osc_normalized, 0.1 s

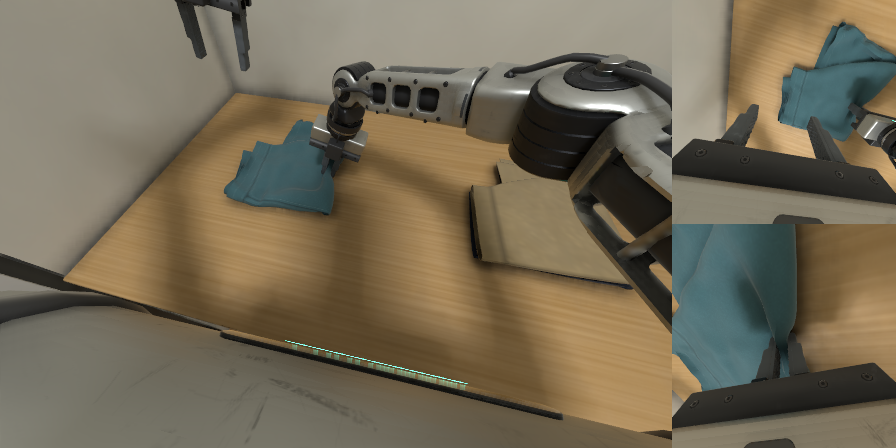R 508 114 20, 2 25 -97, -3 -97 -25, 12. L 522 304 242, -1 17 -98, 1 -98 -17, 69. Base. Head 12 57. Camera 107 14 413, 53 11 -84, 20 -98 0

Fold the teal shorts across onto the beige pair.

[0.000, 0.000, 0.000, 0.000, 0.000, 0.000, 0.89, 0.000, 0.000, 0.000, 0.000, 0.000, 0.000, -0.25, 0.000, 0.000, 0.000, 0.000, 0.000]
